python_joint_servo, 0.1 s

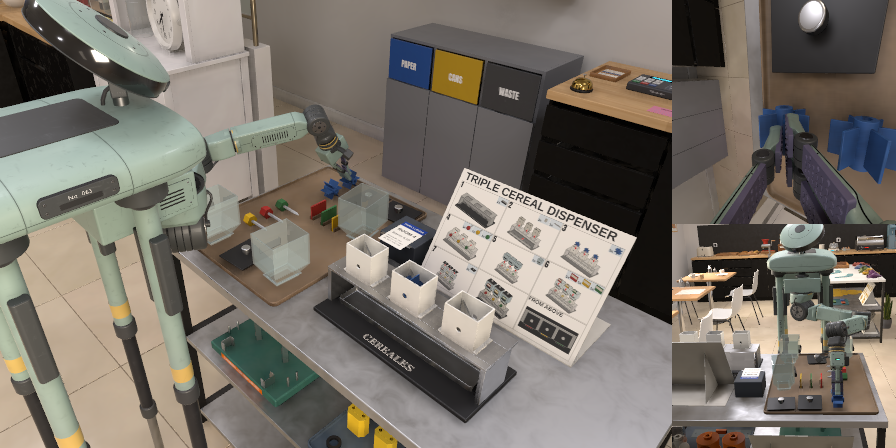R joints -59 88 81 89 106 73 60, 892 139 66, 50 -1 -87, -87 1 -50, 2. Torso joints 610. Base. Camera -250 -960 892, 59 59 -54, 71 -71 0
arm.servo_j([-1.024, 1.544, 1.413, 1.551, 1.853, 1.268, 1.042])
arm.gripper.move(0.002)
torso.move(0.610)
base.move(0.000, 0.000, 0.000)

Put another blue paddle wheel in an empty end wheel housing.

arm.servo_j([-1.015, 1.581, 1.364, 1.578, 1.826, 1.328, 1.013])
arm.gripper.move(0.000)
torso.move(0.612)
